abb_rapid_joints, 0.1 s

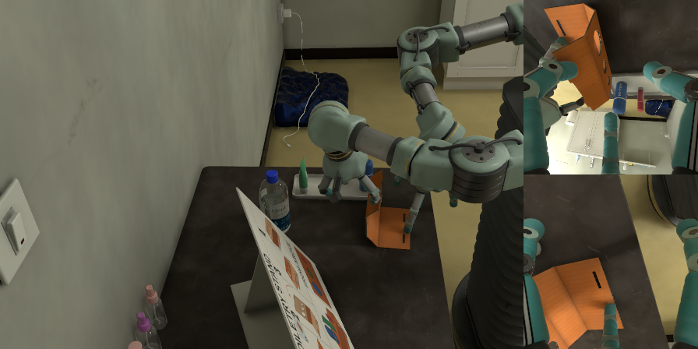R joints 81 1 -102 97 -140 112 118, 416 32 27, 8 -20 -98, -54 81 -21, 142, tips 0 -82 147, 71 41 147, -72 41 146. L joints 83 20 -80 58 -114 115 13, 575 97 134, -25 -31 -92, 94 17 -31, 80, tips 0 48 147, 42 -24 147, -41 -24 147. Torso joints 265. Base. Camera 679 1140 978, 8 -79 -60, -100 -4 -8
T_ROB_R: MoveAbsJ [80.9,1.2,-101.6,96.9,-140.4,112.0,117.9], vmax, fine, tool0;
T_ROB_R: g_MoveTo 142.1;
T_ROB_R: Set_thumb [0.0,-82.1,146.6];
T_ROB_R: Set_index [70.7,40.8,146.7];
T_ROB_R: Set_middle [-71.9,40.7,145.9];
T_ROB_L: MoveAbsJ [83.2,20.1,-79.9,58.3,-114.2,114.6,13.3], vmax, fine, tool0;
T_ROB_L: g_MoveTo 79.8;
T_ROB_L: Set_thumb [0.0,47.9,146.9];
T_ROB_L: Set_index [41.6,-24.0,146.6];
T_ROB_L: Set_middle [-41.4,-24.0,146.9];
Set_torso [265.0];
Set_base [0.0,0.0,0.0];

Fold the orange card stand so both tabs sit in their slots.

T_ROB_R: MoveAbsJ [80.5,0.7,-102.2,95.8,-140.1,112.0,117.4], vmax, fine, tool0;
T_ROB_R: Set_thumb [0.0,-81.8,146.7];
T_ROB_R: Set_middle [-70.8,41.1,146.3];
T_ROB_L: MoveAbsJ [82.0,21.6,-79.3,61.8,-114.4,113.7,15.5], vmax, fine, tool0;
T_ROB_L: g_MoveTo 80.3;
T_ROB_L: Set_thumb [0.0,47.9,146.8];
T_ROB_L: Set_index [41.5,-23.8,146.6];
T_ROB_L: Set_middle [-41.7,-24.2,146.9];
Set_base [0.1,0.1,0.0];
